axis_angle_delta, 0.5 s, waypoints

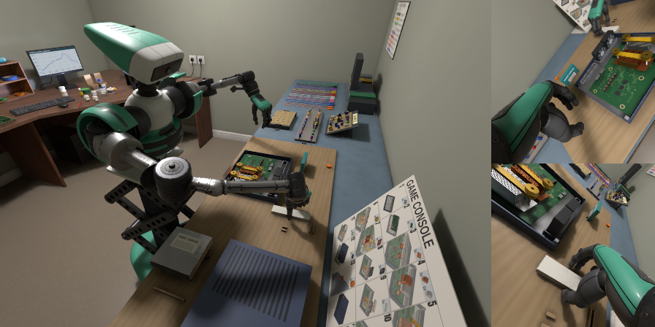R 633 -70 31, -1 0 -100, 0 100 0, 46, tips 15 16 124, 24 77 125, 6 78 125, -10 40 66, -22 40 59. L 399 321 163, 1 0 -100, -91 42 0, 32, tips 15 -23 124, 24 -70 125, 6 -70 125, -10 -40 66, -21 -39 60. Base. Camera 698 -702 644, -29 78 -55, 94 34 -1

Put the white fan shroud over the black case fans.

right position: 0.0 -0.1 -1.0; thumb: 0.0 0.0 0.0; ring: 0.0 0.0 -0.1; little: 0.0 0.0 0.0
left gripper: 3.2; thumb: 0.0 0.0 0.0; index: 0.0 -0.1 0.0; middle: 0.0 0.0 0.0; ring: 0.0 0.0 0.0; little: 0.0 0.0 -0.1
base: 0.0 0.0 0.0
